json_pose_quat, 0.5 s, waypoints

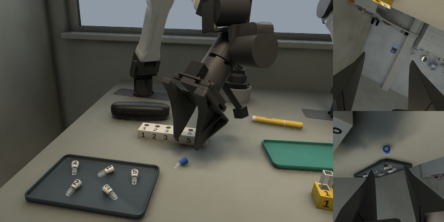R 417 -74 851, 57 -38 -73, 54 84 -2, 50. L 353 300 917, 96 -13 -24, 7 97 -22, 75. Camera 841 -2 1083, -89 -25 -38, -27 96 2
{"right": {"position": [0.417, -0.074, 0.851], "rotation": [0.352, 0.260, 0.892, -0.112], "gripper": 0.050}, "left": {"position": [0.353, 0.300, 0.917], "rotation": [0.607, -0.039, 0.786, -0.111], "gripper": 0.075}}

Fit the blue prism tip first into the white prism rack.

{"right": {"position": [0.420, -0.072, 0.817], "rotation": [0.355, 0.281, 0.885, -0.111], "gripper": 0.034}}
